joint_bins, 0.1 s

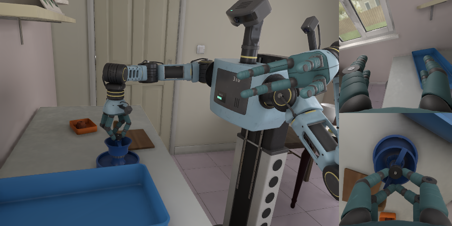R joints 85 23 -78 76 83 -98 35, 542 -92 126, 1 0 -100, 95 30 1, 19, tips 19 -18 130, 19 18 131, -19 5 126, -19 -5 126. L joints 9 53 56 134 -110 88 -94, 413 439 423, 97 0 -22, -6 -96 -26, 112, tips 19 66 131, 19 -66 131, -19 -66 131, -19 66 131. Torso joints 696. Base. Camera 757 735 495, -44 -84 -31, -89 44 7

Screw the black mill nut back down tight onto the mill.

126 129 131 132 127 127 176 10 128 127 128 128 128 128 128 128 128 128 127 128 128 128 128 128 128 128 128 255 128 128 128 128 128 128 128 128 128 128 128 128 128 128 128 128
